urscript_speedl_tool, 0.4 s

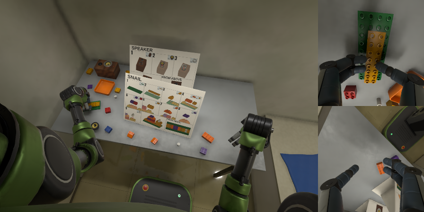R 383 725 255, -7 100 -1, -82 -6 -57, 56, tips 0 -37 145, 12 36 147, -12 36 147. L -448 856 518, 0 100 1, -16 -2 99, 17, tips 0 18 129, 12 -17 130, -12 -17 131. Base. Head 12 59. Camera 1635, 0 86 51, 100 0 0

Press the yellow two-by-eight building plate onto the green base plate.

speedl(in_tool([0.000, 0.000, 0.000, 0.00, 0.00, 0.00]), a=5) # right
rq_move(142) # right
set_thumb([0.000, 0.000, 0.000]) # right
set_index([0.000, 0.000, 0.000]) # right
set_middle([0.000, 0.000, 0.000]) # right
speedl(in_tool([-0.007, -0.006, 0.007, -0.04, -0.01, -0.07]), a=5) # left
rq_move(250) # left
set_thumb([0.000, 0.000, 0.000]) # left
set_index([0.000, 0.000, 0.000]) # left
set_middle([0.000, 0.000, 0.000]) # left
set_base([0.000, 0.000, 0.000])
set_head([0.00, 0.00])
